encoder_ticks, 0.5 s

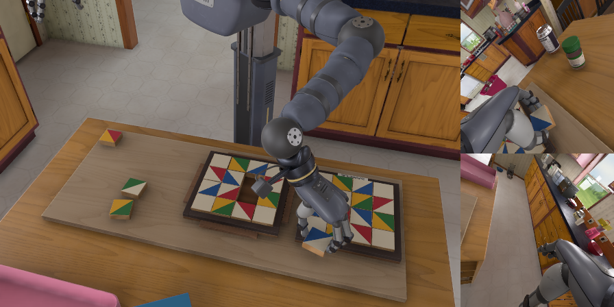R joints 101 49 -79 124 71 -92 73, 484 -157 263, 0 0 -100, 100 0 0, 96, tips 15 -12 123, 21 106 124, 4 106 125, -13 107 122, -28 104 102. L joints 81 82 -92 75 55 -86 102, 418 717 78, 0 0 -100, 26 -97 0, 41, tips 15 -19 124, 24 -75 126, 6 -75 125, -9 -40 58, -21 -40 53. Torso joints 757. Base. Camera 873 974 754, -49 -55 -68, -75 67 0
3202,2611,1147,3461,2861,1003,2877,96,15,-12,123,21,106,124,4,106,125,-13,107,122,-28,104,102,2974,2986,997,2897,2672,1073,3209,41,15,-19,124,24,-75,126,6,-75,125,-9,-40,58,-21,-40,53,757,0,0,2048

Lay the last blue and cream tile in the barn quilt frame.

3202,2611,1147,3461,2861,1003,2877,96,15,-12,123,21,106,124,4,106,125,-13,107,122,-28,104,102,2959,3083,1010,3137,2635,1133,3134,25,15,-29,123,24,-70,125,6,-69,124,-10,-42,57,-21,-41,51,757,0,0,2048
